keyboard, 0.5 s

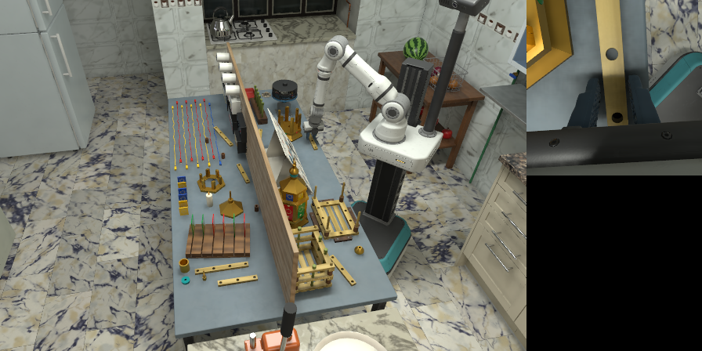R 283 1351 1974, -5 95 29, 98 -1 18, 29. Base. Camera 1369, 0 64 77, 100 0 0

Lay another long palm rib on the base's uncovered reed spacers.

> r11 x16
